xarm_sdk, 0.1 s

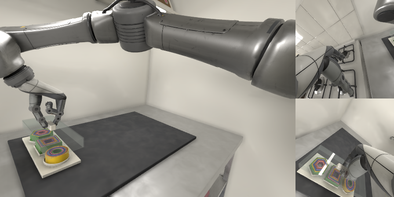R 702 -335 110, 0 0 -100, -42 -91 0, 2, tips 16 38 133, 17 64 135, 7 48 68, -11 47 60. L 674 0 254, 0 0 -100, -100 0 0, 104, tips 9 10 133, 25 -112 135, 7 -113 135, -11 -113 131. Base. Camera 291 8 320, 28 -93 -23, -95 -30 9
right.set_servo_cartesian([702.0, -335.4, 110.0, 179.9, 0.1, -25.0])
right.set_gripper_position(18)
right.move_thumb(16.5, 37.7, 133.5)
right.move_index(17.2, 63.9, 134.9)
right.move_middle(6.9, 48.4, 67.6)
right.move_ring(-10.7, 46.6, 60.4)
left.set_servo_cartesian([674.3, 0.5, 254.3, 179.9, 0.1, -90.0])
left.set_gripper_position(850)
left.move_thumb(8.8, 9.9, 133.1)
left.move_index(24.9, -112.5, 134.8)
left.move_middle(6.5, -112.5, 135.3)
left.move_ring(-11.3, -113.2, 131.3)
base.move(0.0, 0.0, 0.0)

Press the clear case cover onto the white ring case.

right.set_servo_cartesian([704.9, -328.9, 107.5, 179.8, 0.0, -27.3])
right.set_gripper_position(0)
right.move_thumb(18.4, 57.3, 126.3)
right.move_index(20.6, 44.7, 126.8)
right.move_middle(6.9, 47.9, 68.0)
right.move_ring(-10.7, 46.0, 60.5)
left.set_servo_cartesian([674.2, 0.5, 254.3, 179.9, 0.1, -90.0])
base.move(-0.1, 0.0, 0.0)
